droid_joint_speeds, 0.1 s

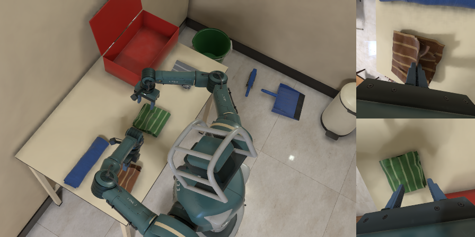R joints 64 56 -66 89 -99 88 -61, 494 -317 106, 0 11 -99, 100 2 1, 60. L joints 90 -6 -117 78 -87 86 84, 408 -10 57, 1 38 -92, 0 -92 -38, 3. Torso joints 413. Base. Camera -18 490 1758, 18 -44 -88, -86 -50 7

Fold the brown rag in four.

[0.00, 0.00, 0.00, 0.00, 0.00, 0.00, 0.00, 0.46, -0.13, -0.22, -0.05, -0.34, 0.01, 0.07, -0.10, 1.00, 0.000, 0.000, 0.000, 0.00]
